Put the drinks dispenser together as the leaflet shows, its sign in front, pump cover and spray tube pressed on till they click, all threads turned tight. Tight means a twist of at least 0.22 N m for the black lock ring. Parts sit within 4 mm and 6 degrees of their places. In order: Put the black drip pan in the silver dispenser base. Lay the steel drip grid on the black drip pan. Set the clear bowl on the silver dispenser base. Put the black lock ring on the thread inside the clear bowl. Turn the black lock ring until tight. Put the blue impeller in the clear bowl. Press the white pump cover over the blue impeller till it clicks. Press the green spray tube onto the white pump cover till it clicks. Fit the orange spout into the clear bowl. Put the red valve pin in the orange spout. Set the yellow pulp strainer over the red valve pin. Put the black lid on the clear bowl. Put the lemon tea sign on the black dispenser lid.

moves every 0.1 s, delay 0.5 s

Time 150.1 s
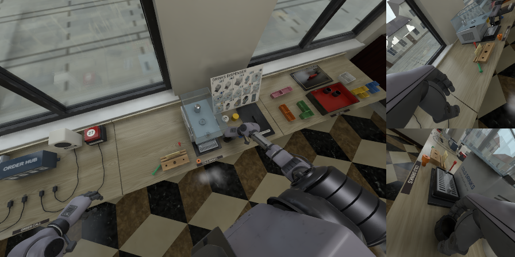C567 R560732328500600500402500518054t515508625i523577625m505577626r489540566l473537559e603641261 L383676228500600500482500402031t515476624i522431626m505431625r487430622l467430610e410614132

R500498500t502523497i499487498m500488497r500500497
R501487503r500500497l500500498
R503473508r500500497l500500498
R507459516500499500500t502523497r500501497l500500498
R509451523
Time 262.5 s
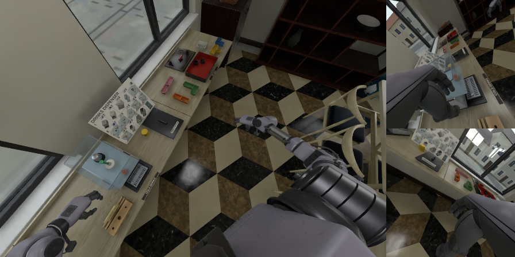C567 R584720346500600500424500565076t515501624i525592625m505592625r489540566l473537559e618627266 L383676228500600500482500402032t515477625i523430625m505430625r489460566l473462560e410614132

B506500528
B508500537
B510501545
B512501553
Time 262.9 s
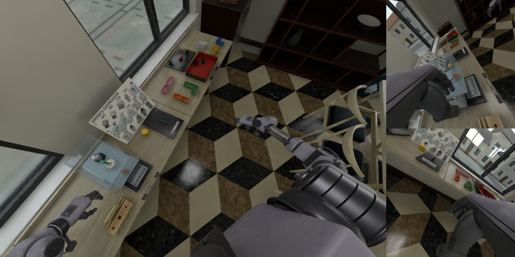C567 R584721346500600500424500565076t515501624i525592625m505592625r489540566l473537559e618627266 L383676228499600500482499402032t515477625i523430625m505430625r489460566l473462560e410614132

B513501560
B514500566
B515501572
B516501575
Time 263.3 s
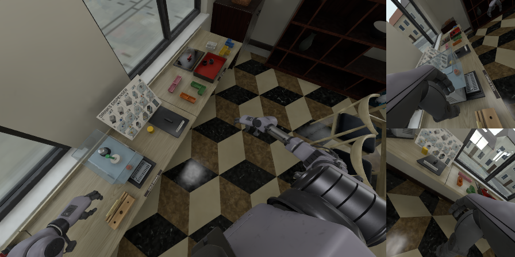C567 R584721346500600500424500565076t515501624i525592625m505592625r489540566l473537559e618627266 L383676228499600500482499402032t515477625i523430625m505430625r489460566l473462560e410614132

L499500500500500500500 B517501578
B518501581
L500500500 B518502582
B517502581
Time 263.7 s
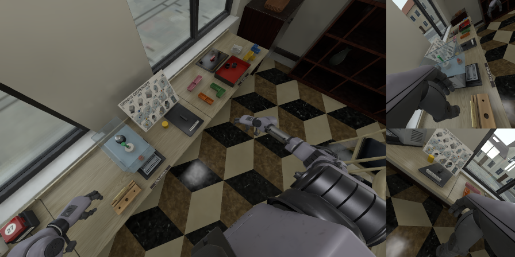C567 R584721346500600500424500565076t515501624i525592625m505592625r489540566l473537559e618627266 L383676228499600500482500402032t515477625i523430625m505430625r489460566l473462560e410614132

B517501581
B517501579
B516501574
B515501570
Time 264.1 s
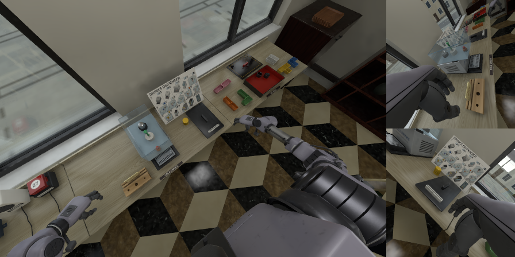C567 R584721346500600500424500565076t515501624i525592625m505592625r489540566l473537559e618627266 L383676228500600500482500402032t515477625i523430625m505430625r489460566l473462560e410614132

B514501565
B513501558
R500500500 B511500551
B509500542
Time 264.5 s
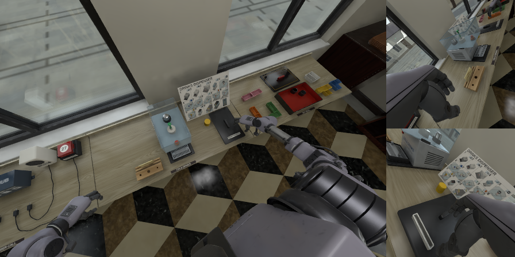C567 R584721346500600500424500565076t515501624i525592625m505592625r489540566l473537559e618627266 L383676228500600500482500402032t515477625i523430625m505430625r489460566l473462560e410614132

B507500533
B505500524
B503500515
hold
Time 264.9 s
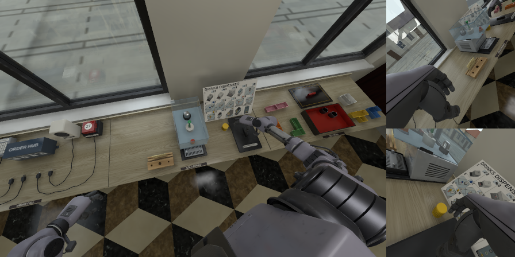C567 R584721346500600500424500565076t515501624i525592625m505592625r489540566l473537559e618627266 L383676228500600500482500402032t515477625i523430625m505430625r489460566l473462560e410614132

hold
hold
hold
hold
